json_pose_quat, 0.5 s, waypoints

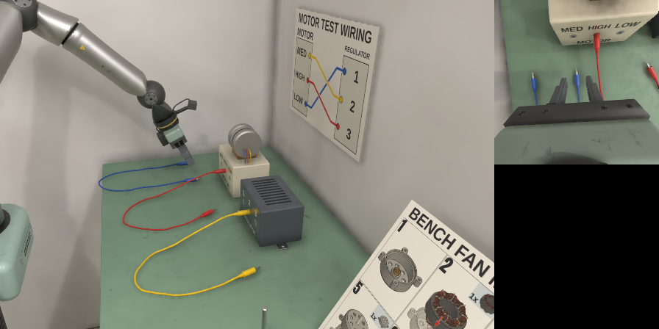R 332 -507 82, 1 -42 -91, -100 -2 0, 36. Camera -796 -330 606, 86 -28 -43, -30 -95 2
{"arm": {"position": [0.332, -0.507, 0.082], "rotation": [0.153, 0.696, -0.684, 0.155], "gripper": 0.036}}

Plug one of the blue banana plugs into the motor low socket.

{"arm": {"position": [0.331, -0.506, 0.062], "rotation": [0.152, 0.696, -0.685, 0.154]}}
